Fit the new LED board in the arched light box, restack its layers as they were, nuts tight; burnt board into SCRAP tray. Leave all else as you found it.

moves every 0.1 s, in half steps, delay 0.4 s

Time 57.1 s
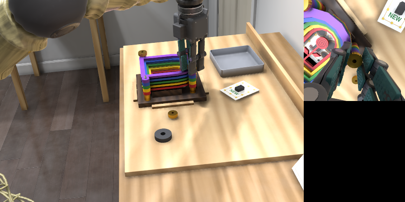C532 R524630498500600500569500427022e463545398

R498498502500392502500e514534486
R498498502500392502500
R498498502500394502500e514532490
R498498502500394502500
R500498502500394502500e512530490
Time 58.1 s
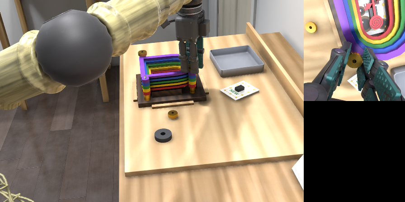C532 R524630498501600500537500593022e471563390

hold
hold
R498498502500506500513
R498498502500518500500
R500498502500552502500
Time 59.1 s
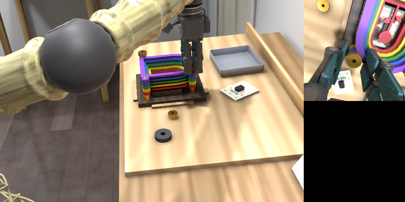C532 R524630498500600500503500600035e473567389

R500498502500608498500
R498500498500608500500e489472508
R498498500500606500500
R500500502500606500500e486470514
R500498502498608500500
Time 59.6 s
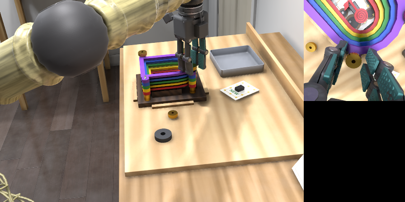C532 R524630498500600500585500552035e470560391

R498498500498608500500e484468516
R498498500500606498500
R500500500500608498500e481464517
R500498500500610500500
R498498502500612500500e478458527
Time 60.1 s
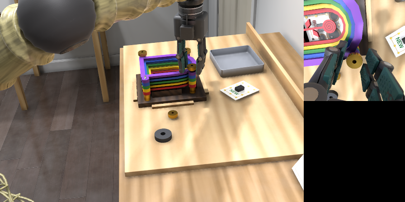C532 R524630498500600499590500456035e466551395

R498498502500612500500
R500498500500612500500e475456533
R500498500498612500500e474456537
R498500502498614500500
R498500502498616498500e467452548
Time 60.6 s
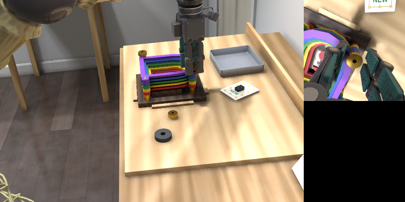C532 R524630498500600500509500400035e461541400

R498498502500616498500
R500498500500616500500e463454557
R500500500500618500500e462454565
R500500500498618500500e459456571
R500498500498594498477
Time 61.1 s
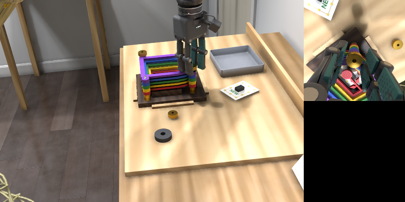C532 R524630498500600500418500443035e453528412

R500498500498554498500e481482534
R498500500500494500500
R500502500500432502500
R500500500500392502500e538540433
R500500502502380502500
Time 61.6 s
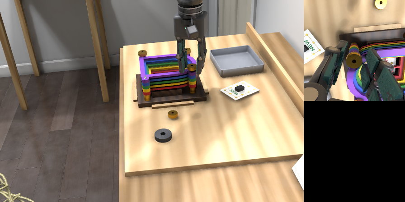C532 R524629498500600500407500536035e443517428

R500500502502378502500e543552427
R500500502502380502500
R498498502502380502500e539554441
R498498502502382502500
R498498502502384502500e533554454
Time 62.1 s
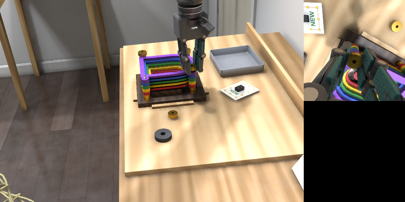C532 R524629498500600499407500462022e449523418

R500498502500386502500
R500498502500388502500e529550466
R500498502500388502500
R498500500500390502500e524544473
R498498500500390502500
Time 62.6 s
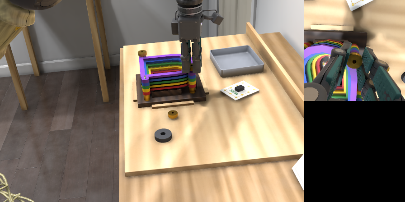C532 R524630498500600500491500400022e458536404

R498498500500390502500e521542481
R500498502500390502500
R500498502500392502500e518538485
R500498502500392502500
R500498500500390502500e514532488
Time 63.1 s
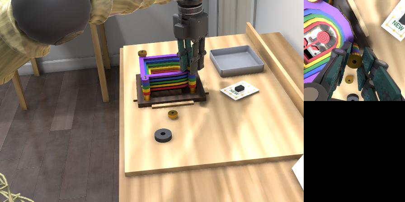C532 R524630498500600500581500442022e465548396

R498498500500392502500
R500498500500394502500e514532490
R500498502500396502500
R500498502500396502500e513528494
R498500502500394500500
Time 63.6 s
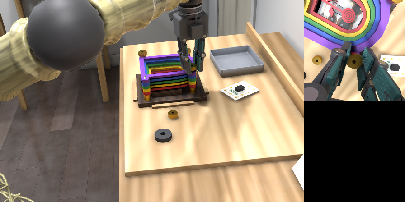C532 R524630498500600500592500538022e469558392

R500500500500394500500e509526493
R500500500500396500500
R500498502500424500500
R500496502500464500500
R500492502
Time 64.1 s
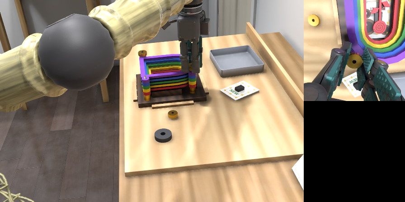C532 R524629498500600500520500598022e472565390

R500488502
R498490502e500502498
hold
R500498500
hold
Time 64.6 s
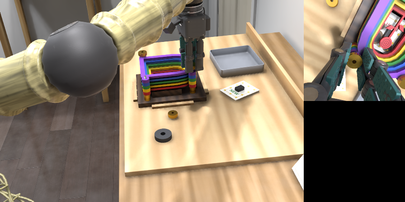C532 R524629498500600500475500597022e473568389

hold
hold
R497488504500538500500
R499476510500576500500e492474511
R496474526500590500500e496468528
R497484546500590500500e500466544
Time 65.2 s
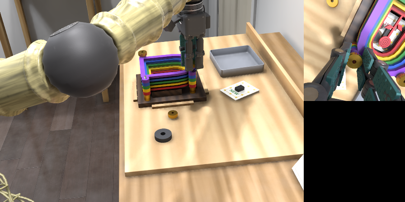C532 R524627498500600500475500597022e473568389

R496494570498590498500e504462567
R495498590498590498500e506462586
R493500604500590498500e506464598
R494500608500592498500e503464606
R494500608500592498500e498466609
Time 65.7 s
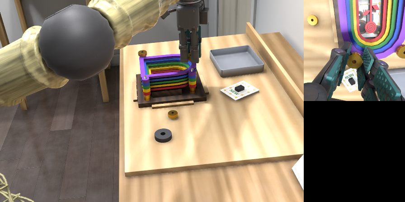C532 R523623503499600500536500593022e472561395

R492504606502590498500e494470606
R492516598502590498500e491478600
R494532582502590500500e493486590
R497558560500592500500e495496572
R498578538500592498500e498500554
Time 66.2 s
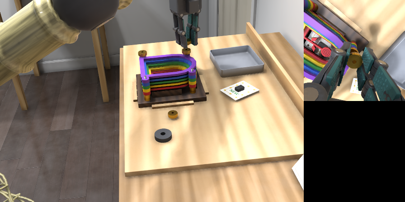C532 R522623530500600499594500535022e473552422

R498586516500590498500e496500538
R497578504502588498500e496498530
R498562498502578498500e495496523
R500542498500560500500e495496519
R500528500500534500500
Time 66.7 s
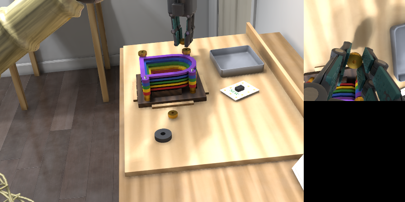C532 R521635549500600499588500453022e472549445

R498522500500512500524
R498514498
hold
hold
R500502502
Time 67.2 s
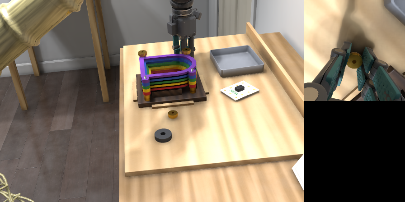C532 R521650550500600500545500411022e471548451

hold
hold
R500488500
R500472500500508500500
R500448500500544500500
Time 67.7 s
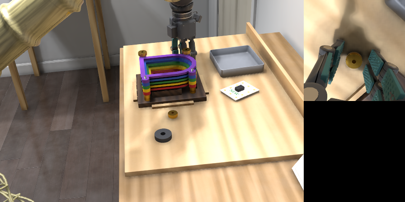C532 R521652550500600500544500410046e471548451

R500432500498584500500e461450517
R500420502498604500500e450440521
R500420498498606500500e446440522
R500422484498606500500e441438516
R501428466500606498500e439436505
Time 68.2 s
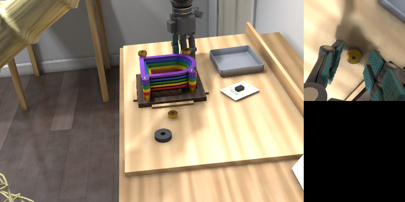C532 R521646549500600500532500405046e468545451

R502444446500606498500e440440495
R502462432500608500500e443446492
R503482426498608500500e448452494
R505494428498606500500e449458503
R502500444498606500500e450466521
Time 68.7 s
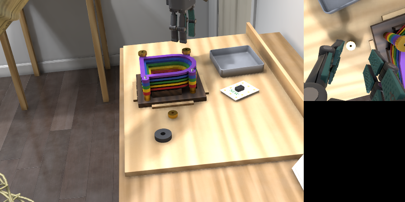C532 R521626546500600500439500421046e454528456

R502500462498600500500e454474536
R501498482498562500500
R499498494498522500500
hold
hold
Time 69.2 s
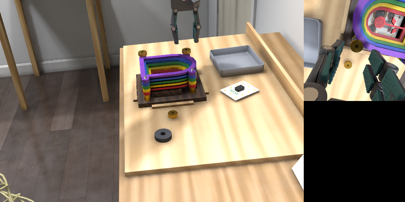C532 R522621528500600500400500509046e439516456

R498514502
R498528502
R498534500
R500532500
R498526502
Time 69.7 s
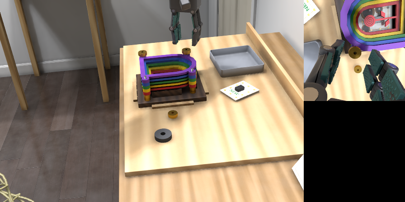C532 R522620525500600500407500536046e435514459

R498522502502500500466
R498514500
hold
hold
hold
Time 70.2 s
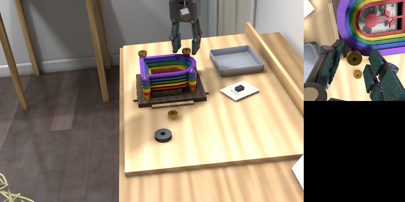C532 R522628526500600499407500536046e437516461

hold
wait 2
R500500502500490500500
R500500502500450500500e524510463
R500500502500404500500
R500500500502384500500e552526425
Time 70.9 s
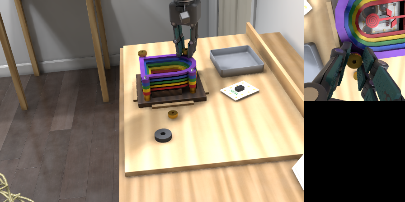C532 R522630526500600500407500536022e438516461

R500500500502380502500
R500500500502378502500e556540425
R500500500502378502500
R500500500502380502500e552546437
R500500502500380502500e549550443
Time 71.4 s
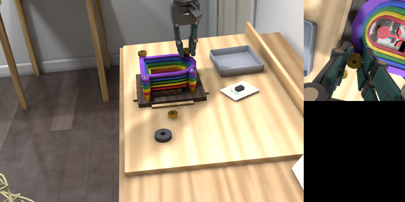C532 R522630526501600499402500479022e445519451

R498500502500382502500
R498500500500386502500e541548456
R498500500500386502500
R500500500500386502500e535548467
R500500500500388502500
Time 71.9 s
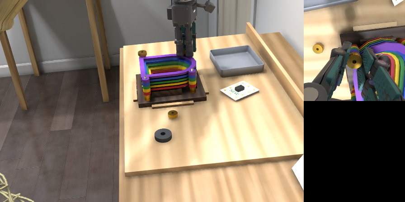C532 R522630526501600500477500403022e458530434

R500500500500390502500e530544472
R500500500500390502500
R500500500500390502500e526542477
R500500502500392502500
R500500502500392502500e523540483
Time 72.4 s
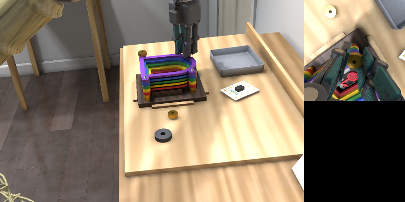C532 R522630526500600500574500433022e467542424

R500498502500390502500
R500498500500390502500e518538485
R498498502500390502500
R498498502500392502500e516536488
R498498502500392502500
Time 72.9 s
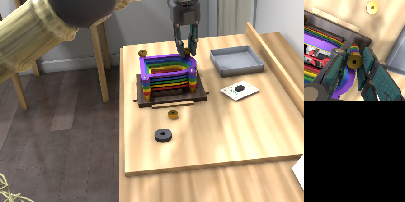C532 R522630526500600500596500528022e473552418

R500498502500392502500e515532492
R500498502500394502500
R500498502500418500500
R498498502500460500500
hold
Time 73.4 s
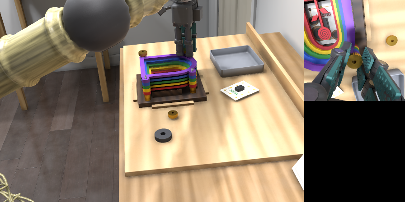C532 R522630526500600500527500596022e478562415

hold
R498500502500506500513
R498500502500518500500e500502500
R498498502500552500500
R500500500500586500500e491480505
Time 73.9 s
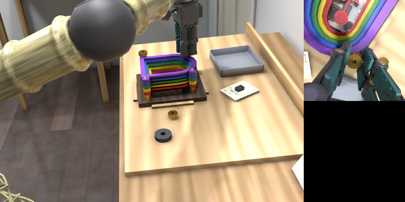C532 R522630526500600500471500596022e479565414

R500498500500604500500
R500498500500606500500e487472508
R500498500500608500500
R498500500500608500500e486470510
R498498502500608500500
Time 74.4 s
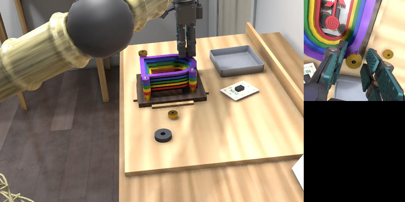C532 R522630526500600500507500600036e478563414

R500500500498606500500e484468514
R500498500498606498500
R498500500500610500500e479464517
R498498502500612500500
R500500500500612500500e479462521
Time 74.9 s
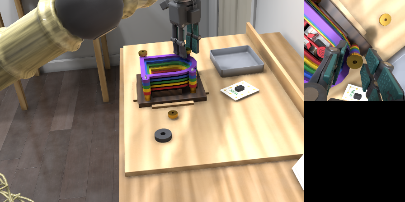C532 R522630526499600500588500548036e474555417

R500498500498612498500
R500498500498612500500e474460526
R498498502500612500500
R500500502500614500500e467458532
R498500500500616498500
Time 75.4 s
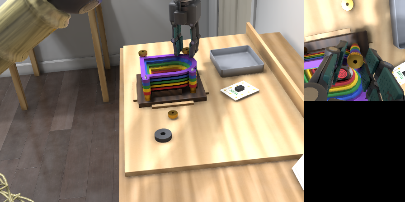C532 R522630526500600500586500450036e469545422

R498498500498618500500e461456543
R498498500498618500500
R502500500500618500500e460460551
R500500500500618498500e458462552
R498498500498616498500
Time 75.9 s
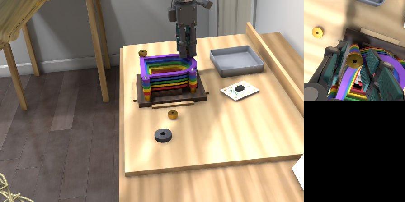C532 R522630526500600500498500400036e460533431

R498498502498616500500e452466566
R500498502500618500500
R500500500500612500477e456474568
R500500500498578498500
R498500500498532498500
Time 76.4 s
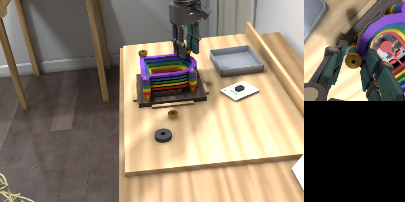C532 R522630525500600500410500456036e448522445

R498500500500468500500e516508474
R498500500500412502500
R500500500500384502500e552530425
R498500500502378502500
R498500500502378502500e553540427
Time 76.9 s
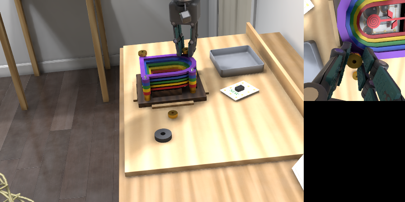C532 R522630526500600500406500533023e439516460

R498500500502378502500
R498500502502378502500e552548437
R498500502500378502500
R498500500499382504500e546550448
R500500500500384502500
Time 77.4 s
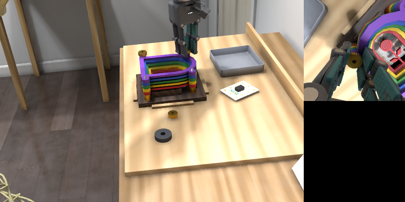C532 R522630526501600500420501441022e450523443

R500500500500384502500e540550459
R500500500500384502500
R500500500500386502500e533548468
R500500500500388502500
R500500500500390502500e528544474
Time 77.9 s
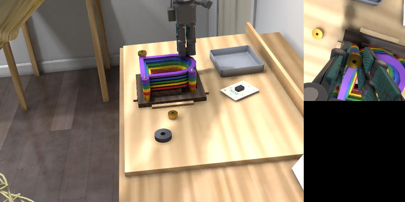C532 R522630526501600500517500401022e462535429

R500498500500392502500
R500498500500392502500e523542479
R500498500500390500500
R500498500500390502500e521540483
R500498502500392502500
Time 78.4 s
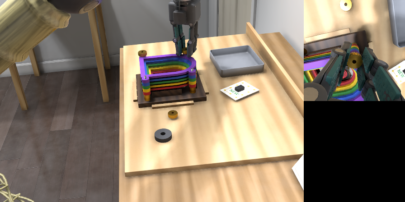C532 R522630526500600500594500466022e470547421

R498498502500392502500e518534488
R498498502500390502500
R498498502500390502500e516534490
R500498502500392502500
R500498502500394502500e513530494
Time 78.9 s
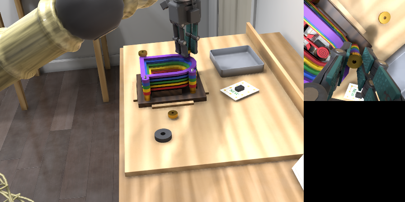C532 R522630526500600500579500562022e475557416

R500498502500414500500
R498498500500456500500
R498498502500488500500
hold
hold
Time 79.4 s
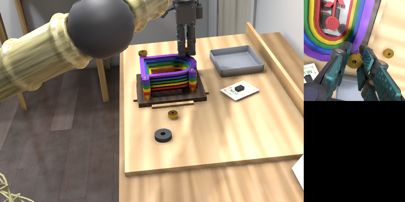C532 R522630526500600500490500600022e479565414

R498498502500506500513
R498498502500518500500
R500498500500552500500e495490503
R500500500500588500500
R500500500500604500500e489474506
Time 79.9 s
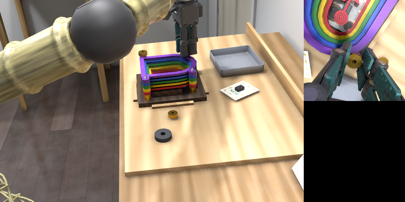C532 R522630526500600500471500596022e480566414

R498498500500606500500
R498500500500608500500e487472508
R500498500500608500500
R500500502500606500500e484468512
R500498502498606500500
